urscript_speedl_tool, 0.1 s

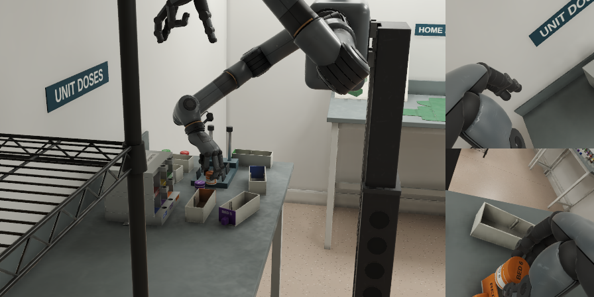R -37 664 1757, 0 100 0, 61 0 -79, 29, tips 17 23 124, 26 69 125, 6 68 124, -14 43 56. L -82 183 1368, 0 100 0, 98 0 -21, 96, tips 17 13 122, 29 -106 123, 6 -107 125, -13 -40 67. Base. Camera 771, 0 31 95, 100 0 0

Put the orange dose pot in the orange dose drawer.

speedl(in_tool([-0.035, 0.017, 0.002, 0.02, 0.03, 0.73]), a=5) # right
rq_move(218) # right
set_thumb([0.000, 0.000, 0.000]) # right
set_index([0.000, 0.000, 0.000]) # right
set_middle([0.000, 0.000, 0.000]) # right
set_ring([0.000, 0.000, 0.000]) # right
speedl(in_tool([0.000, 0.000, 0.000, 0.00, 0.00, 0.00]), a=5) # left
rq_move(0) # left
set_thumb([0.000, 0.000, 0.000]) # left
set_index([0.000, 0.000, 0.000]) # left
set_middle([0.000, 0.000, 0.000]) # left
set_ring([0.000, 0.000, 0.000]) # left
set_base([0.000, 0.000, 0.00])
